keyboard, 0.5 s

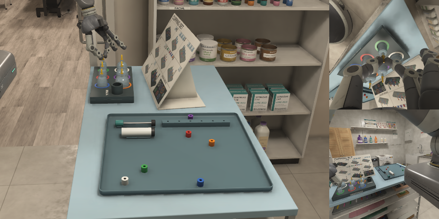R -255 597 1658, 28 95 -12, 64 -9 76, 1, tips 0 -14 175, 30 97 176, 0 10 178, -30 103 173. Base. Camera 703, 1 46 89, 100 -3 0

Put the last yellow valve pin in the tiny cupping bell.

> d1 r18 s2 z8 thumb 0 -11 3 middle 0 15 5 ring 0 -8 5
